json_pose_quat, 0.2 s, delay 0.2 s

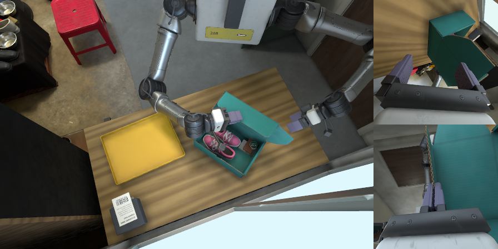R 493 46 276, -33 94 -9, 10 -5 -99, 2. L 459 295 177, 24 -69 -68, 66 -40 64, 93. Base. Camera 849 -101 1111, -34 -5 -94, -10 99 -2
{"right": {"position": [0.493, 0.046, 0.276], "rotation": [0.670, -0.721, -0.153, 0.089], "gripper": 0.002}, "left": {"position": [0.459, 0.295, 0.177], "rotation": [0.400, 0.836, 0.375, -0.035], "gripper": 0.093}, "base": [0.000, 0.000, 0.000]}

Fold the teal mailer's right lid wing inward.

{"right": {"position": [0.486, 0.051, 0.250], "rotation": [0.739, -0.651, -0.069, 0.160], "gripper": 0.000}, "left": {"position": [0.458, 0.295, 0.177]}}
